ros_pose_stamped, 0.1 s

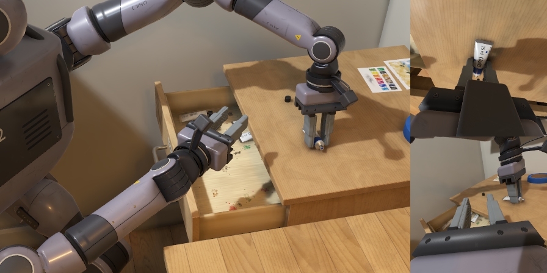R 424 300 837, 3 100 0, 100 -3 -1, 34. L 557 433 756, 13 -15 -98, 71 71 -1, 25. Camera 842 -492 1552, -40 65 -65, 85 53 2
right_pose: {position: {x: 0.4238, y: 0.3001, z: 0.8372}, orientation: {x: -0.510, y: -0.491, z: -0.505, w: 0.494}}
right_gripper: {position: 0.0345}
left_pose: {position: {x: 0.5568, y: 0.4330, z: 0.7556}, orientation: {x: 0.380, y: 0.920, z: -0.043, w: 0.087}}
left_gripper: {position: 0.0249}

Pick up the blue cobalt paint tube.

right_pose: {position: {x: 0.4238, y: 0.3001, z: 0.8371}, orientation: {x: -0.510, y: -0.491, z: -0.505, w: 0.494}}
left_gripper: {position: 0.0190}
